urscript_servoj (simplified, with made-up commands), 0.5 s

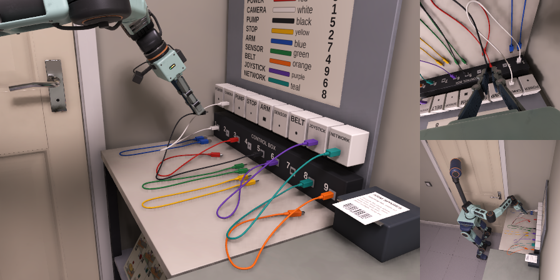R joints 30 78 83 103 -115 71 79, 658 168 156, 58 0 -82, -1 100 0, 11. Torso joints 395. Base. Camera 249 -744 405, 42 84 -33, 90 -44 1
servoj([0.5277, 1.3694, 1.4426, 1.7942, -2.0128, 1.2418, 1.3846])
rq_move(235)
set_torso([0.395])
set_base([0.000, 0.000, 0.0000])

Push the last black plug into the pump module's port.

servoj([0.4228, 1.4010, 1.4203, 1.4618, -1.9544, 1.1489, 1.1655])
rq_move(255)
